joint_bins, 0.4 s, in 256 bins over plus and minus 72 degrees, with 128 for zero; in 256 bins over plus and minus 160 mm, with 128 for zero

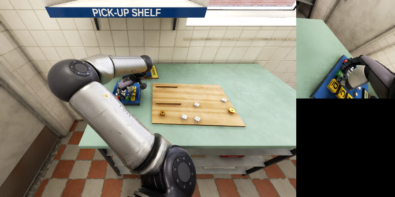R joints 126 2 -79 109 88 -91 -128, 354 -430 48, -1 0 -100, 93 37 -1, 25, tips 13 23 104, 20 60 105, 6 60 105, -9 35 49. Torso joints 583. Base. Head -67 45. Camera 83 -77 458, 28 -65 -70, -92 -39 0

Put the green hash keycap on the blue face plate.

129 127 126 127 127 126 130 106 128 129 128 128 128 128 128 128 128 128 127 131 128 128 128 128 128 128
